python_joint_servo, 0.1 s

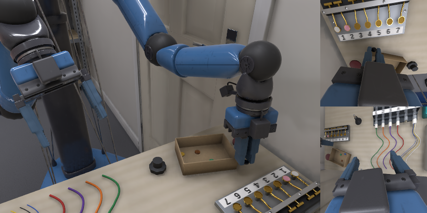R joints -12 20 130 0 -112 12, 557 -114 203, 59 13 -79, 4 -99 -13, 94. L joints 0 46 61 2 -102 -24, 704 205 67, 10 -3 -99, -42 -91 -2, 14. Torso joints 590. Camera 916 -186 443, -70 50 -52, 58 81 0
right.servo_j([-0.209, 0.349, 2.261, 0.001, -1.955, 0.208])
right.gripper.move(0.094)
left.servo_j([-0.008, 0.810, 1.062, 0.027, -1.774, -0.424])
left.gripper.move(0.014)
torso.move(0.590)

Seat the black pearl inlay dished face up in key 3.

right.servo_j([-0.209, 0.349, 2.260, 0.002, -1.955, 0.209])
left.servo_j([0.015, 0.896, 0.884, 0.030, -1.640, -0.302])
left.gripper.move(0.011)
